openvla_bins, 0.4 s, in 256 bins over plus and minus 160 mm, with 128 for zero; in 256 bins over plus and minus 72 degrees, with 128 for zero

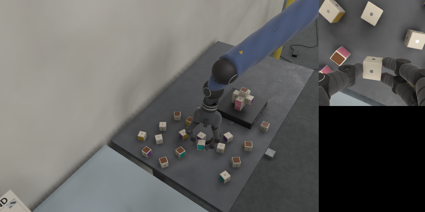R 177 152 1151, -7 81 58, 96 21 -17, 28, tips 0 -25 176, 15 26 177, -15 26 178. Base. Camera 1013, -8 -71 -70

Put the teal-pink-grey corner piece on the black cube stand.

130 72 109 98 170 135 23 128 128 128 128 128 128 128 128 128 128 128 128
